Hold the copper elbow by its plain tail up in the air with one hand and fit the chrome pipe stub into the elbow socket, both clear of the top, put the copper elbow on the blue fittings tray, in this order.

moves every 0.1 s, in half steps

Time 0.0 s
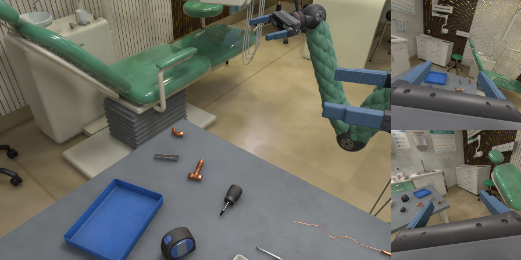C538 R552605526406507468467490594110e654710506 L550566359411507544545502590110e659613237

R502498501 L502498501
R495502497502496499500 L495506510499500496500
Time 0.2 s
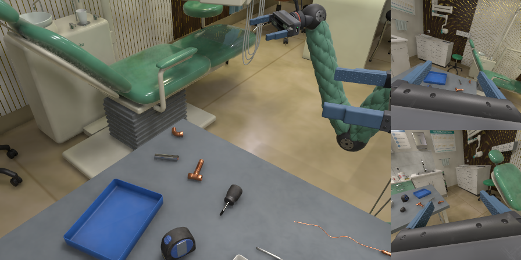C538 R552605526406507467467490594110e654710506 L550566359411507544545502590110e659613237

R486506489505492496500 L483518520497498490500
R473514481510486493500 L467534535495496485500
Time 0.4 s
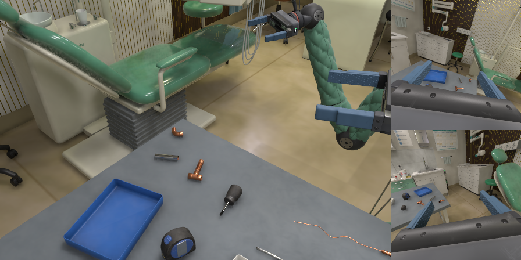C538 R550606525407510464463488592110e653709507 L548569361411512543544501590110e656613239

R463520473514480490460 L455548545494494481460
R454522466515476487460 L446558556493494475460
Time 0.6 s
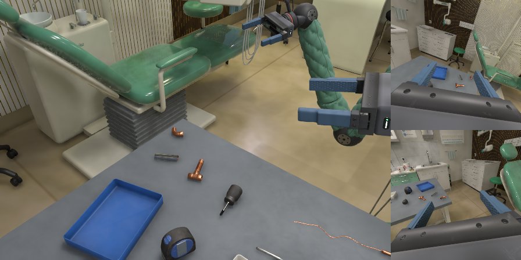C538 R545609521411516458455485588110e652708512 L542575367411519541542500591078e648615243

R451524460517472487460 L443562561490494474461
R450526458519470486500 L440568564490494472500
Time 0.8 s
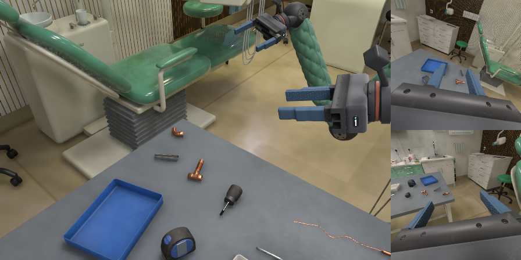C538 R539612517417523450446482582110e649705518 L536582373413530538540499592050e639615248

R450528458519470486500 L439570562491492469500e405514568
R447528455519472486500 L439570562491492469500
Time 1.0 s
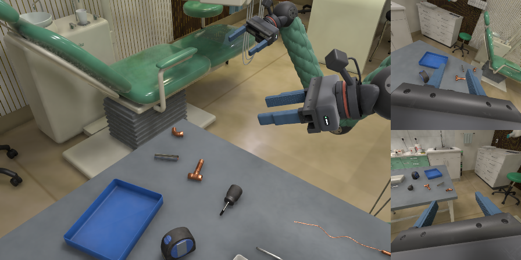C538 R534615512424531443436480575078e646702524 L529590380416541535537498593050e629616255

R446528453518472484461 L441570561491492469500
R446528453520470484500 L441570561491494469500
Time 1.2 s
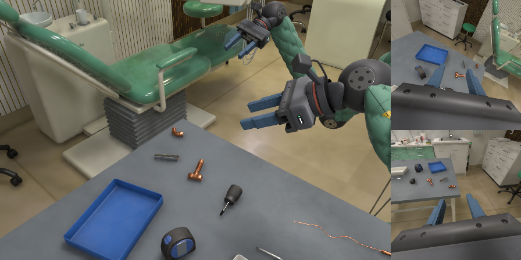C538 R527619507432539438428479566050e641699529 L522598386420551531535497594050e620617263

R446528451521470485500 L440568559491494469500
R443530450519472486500e432458533 L442566559491492469500
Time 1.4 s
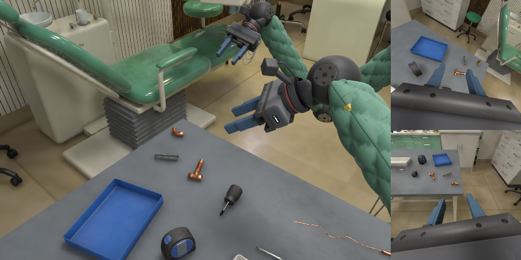C538 R521623502441548434420479556050e635694535 L515605393426561528532496595050e611616271

R441532449518472484500e428458524 L442566559491492471500
R441534449518472484500e427454520 L444564556491492471500
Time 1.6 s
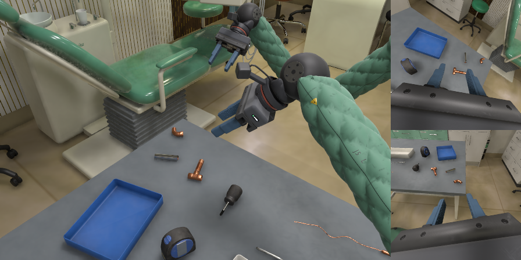C538 R514627497451555432414481547050e628690538 L509613399432569524529496596050e604616279

R438534445521470485500e422450513 L442566559491494471500
R435536444521470485500 L442566559491494471500
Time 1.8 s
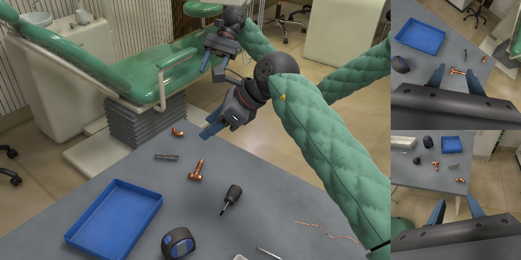C538 R507631492462563432408482535050e620685540 L502620406439577520527496596050e597616289

R435536442518472484500e421436523 L444564558491492471500
R432540441518472484500e421428528 L443566561491492471500
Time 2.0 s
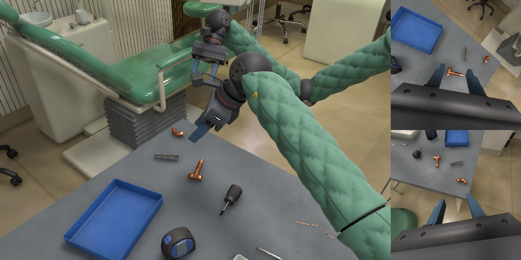C538 R502634487471568432405486527050e612678542 L497626411446582516524496597050e591615299

R433540443517474487500e417432510 L445564560491494471500
R435538442517474487500e417428502 L446560556491494471500
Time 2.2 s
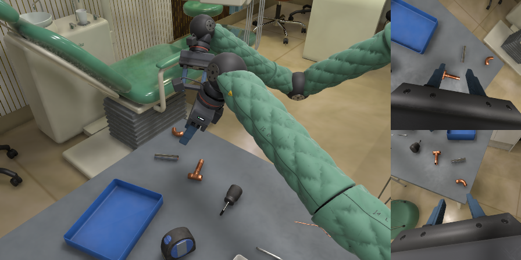C538 R494640481482573435402490516050e604671544 L491633418455588512521497598050e586615310

R438536445515476487500e418436485 L449556553492494473500
R446530451513480488500e425440480 L456550549493494477500
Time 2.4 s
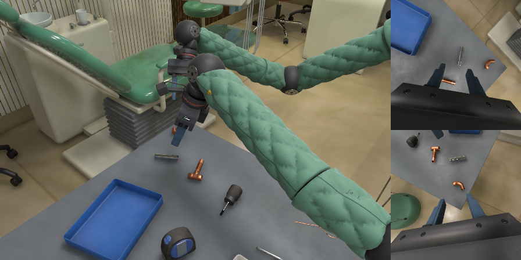C538 R486645474494578438400496504050e596664544 L484641425466594508518498598050e581614321

R456526457512484490500e437446483 L464542540493494483500
R469514472509488495500e452458485 L474526526495496489500
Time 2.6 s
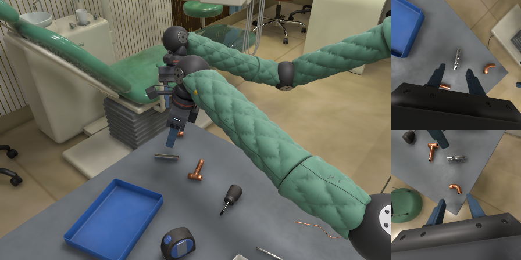C538 R481648471500581442400499499050e590658542 L480646429472596505516500599050e578613330

R482506480503492497500 L488514516498498492500
R492500488502496499500 L496504507
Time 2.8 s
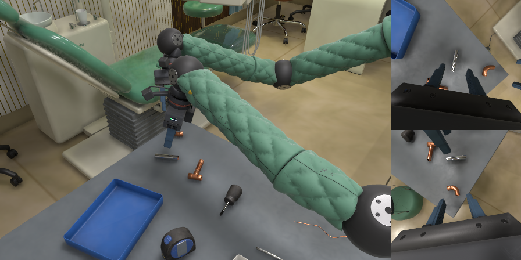C538 R479649469503582442400500496050e587656541 L479648430475597504516500599050e577613335

R498498492 L498500501
L500498500500500500500
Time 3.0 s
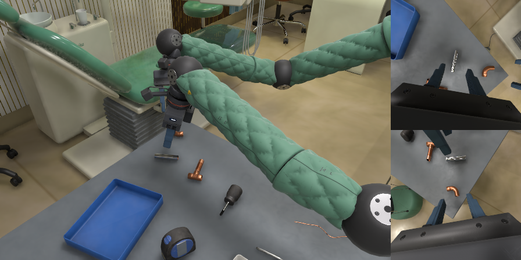C538 R479649469502582443400500496050e586655541 L478648431474597504516500599050e577613335

hold
hold
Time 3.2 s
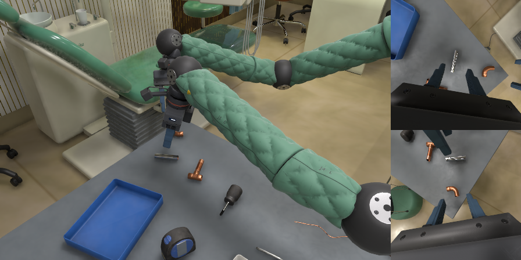C538 R479649469502582443400500496050e586655540 L478648431475597504516500599050e577613336

hold
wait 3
R504492499 L505494496
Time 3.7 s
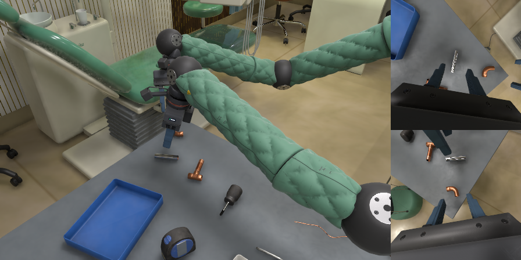C538 R479649469502582443400500496050e586656540 L478648431475597504516500599050e577613336

R506490498 L505492496
hold
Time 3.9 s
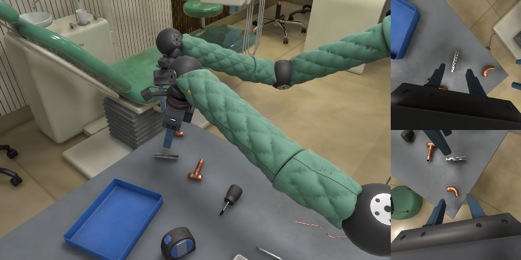C538 R479649469502582443400500496050e586655541 L479647430475597504516500599050e577613335

R503496497
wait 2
R502496499
hold
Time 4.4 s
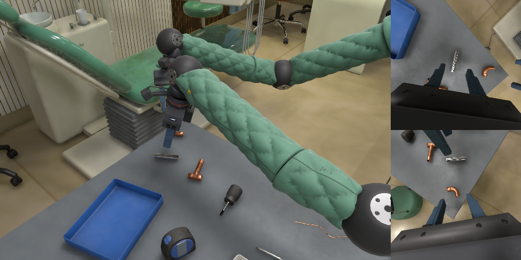C538 R479649468502582443400500496050e586655540 L479647430475597504516500599050e577613335

L504496499
hold
R502496499500500500486 L504498499500500500486
R503504495 L500508500
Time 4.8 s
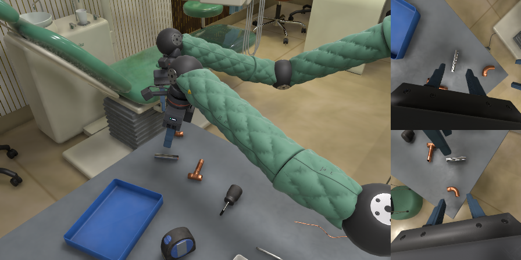C538 R479649468502582443400500496050e586655540 L479647430475597504516500599050e577613335

R503518489 L498522499
R503536480 L493540498
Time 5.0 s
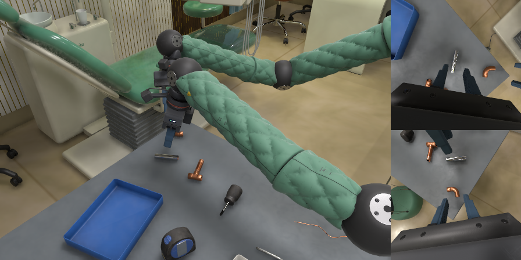C538 R479651468502582443400500496036e586656540 L478650431475597504516500599036e577614336

R501546475 L491554497
R501546477 L491554498
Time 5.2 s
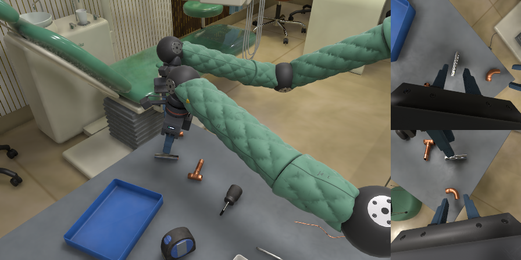C538 R479656465502582443400500496036e587658539 L477656430475597504516500599036e578616337

R502542479 L493546498501498502500
R504528484500500500500 L495532497
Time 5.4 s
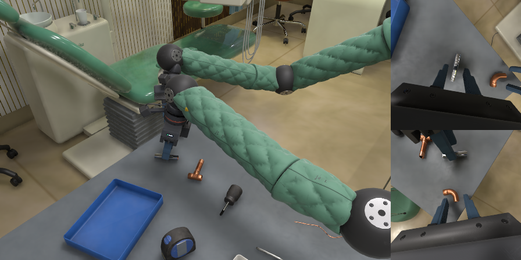C538 R479661463502582443400500496036e588660537 L476661430475597504515500599036e578619338

R505516488 L498520499
R502506493 L499508498
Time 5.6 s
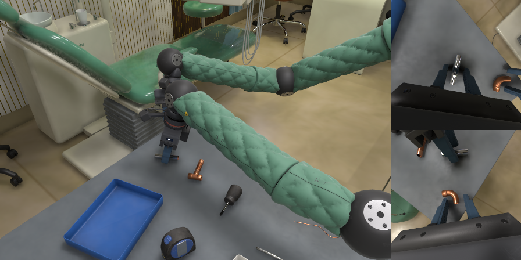C538 R479663462503582443400500496036e589661537 L475664430474597504515500599036e579620338

R503502497 L501502498
hold
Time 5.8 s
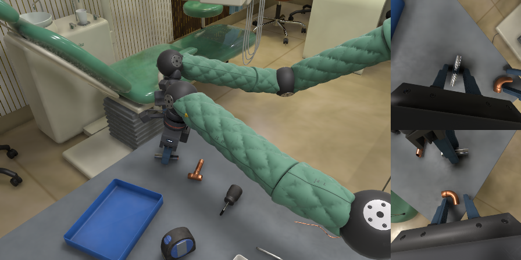C538 R479664461503582443400500496036e589662537 L475665430474597504515500599036e579620338

R502498499500500500464 L504496499500500500464
L504496499
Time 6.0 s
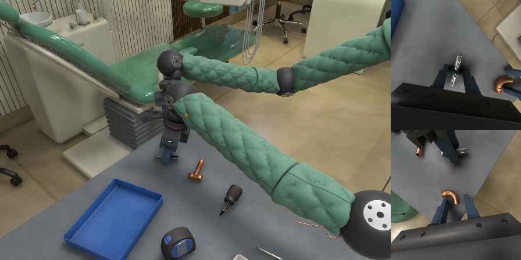C538 R479664462503582443400500496036e589662537 L475665430474597504515500599036e579620338

hold
hold
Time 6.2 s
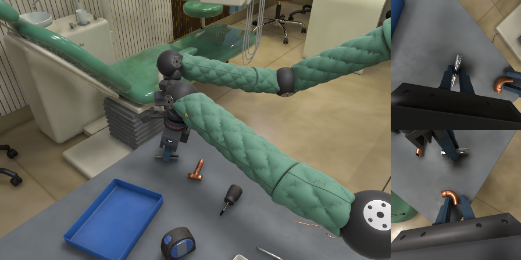C538 R479664461503582442400501496015e589662536 L475665430474597504515500599014e579620338

L502496499
hold
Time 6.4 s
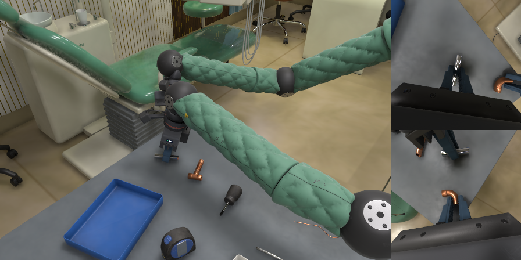C538 R479664462503582443400501496014e589662536 L475665430474597504515500599014e579620338

hold
hold
R501478498 L504478499
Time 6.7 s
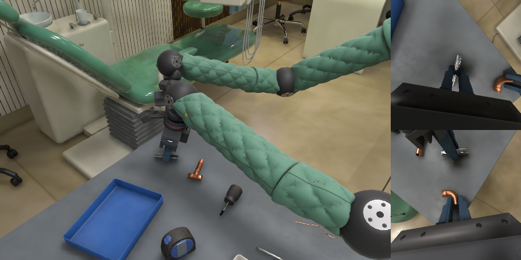C538 R479664462503582442400501496014e589662536 L475665430474597504515500599014e579620338

R501460496 L505456496502500501500
R497442484495504504500 L515438494509504502500
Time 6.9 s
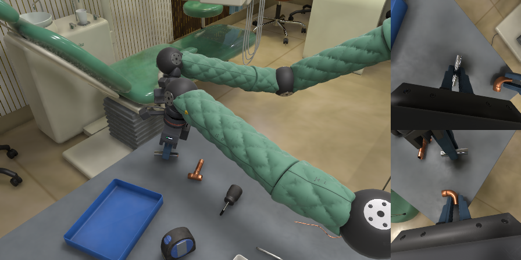C538 R479661461503582443400501496014e588660536 L475661430474596504515500599014e578619337

R491434471490508507500 L526432488516506504500
R484436453484512511500 L539434484525508505500
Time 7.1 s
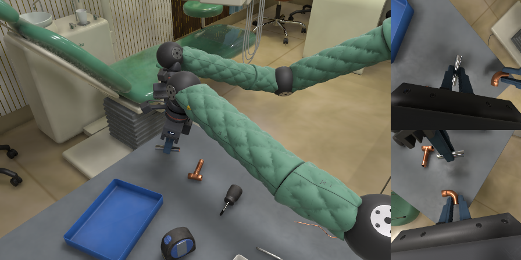C538 R478654458499580440400498499014e586660535 L478654429473596510517495598014e579618332

R477446442479516515500 L546444480531510505500
R473456437478518517500 L546454480533512507500
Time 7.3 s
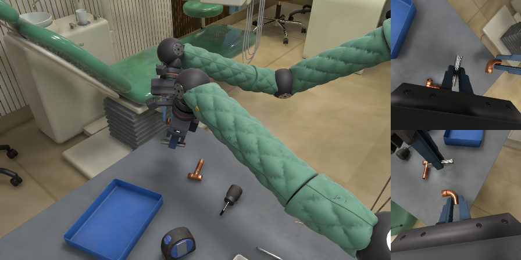C538 R475648452492575434400493505014e586662531 L482648427471593521521485597014e582621324

R474464439478518517500 L537462485531512505500
R474466441477516515500 L522466489525508505500
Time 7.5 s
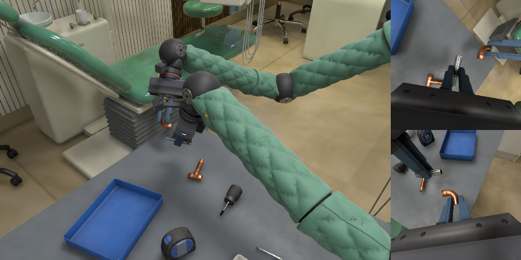C538 R472645446483569429401488512014e586664527 L486644425470590533525474593014e586625317

R478470446479516515500 L505472496518506505500
R482472455483514513500 L494480500511504503500
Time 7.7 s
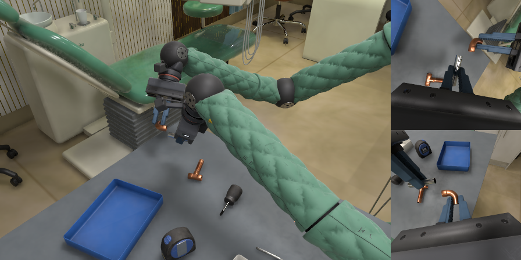C538 R469642441476562426403484518014e586667523 L487641425470587539528469591014e587627315

R485476463486512510500 L490490503
R490482474490508507500 L492494502
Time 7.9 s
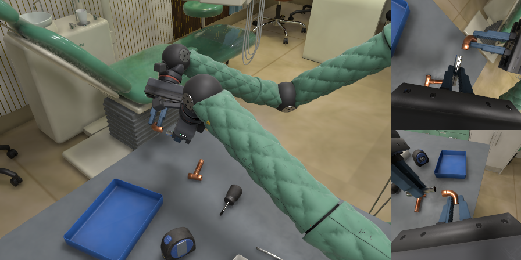C538 R468640437471558424404482522014e587669519 L486640425470586541529467590014e587627316

R495488485
R500492492499502502500
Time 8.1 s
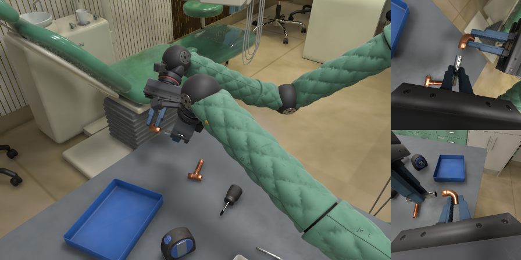C538 R467639435468555423405481525014e587670518 L485640425470586541528467590014e587627316

L501494498
R504496499
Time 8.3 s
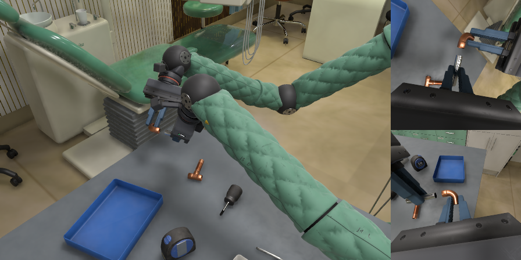C538 R467639434467555423405480526014e587670518 L485640425470586541529467590014e587627316

L502496499
hold
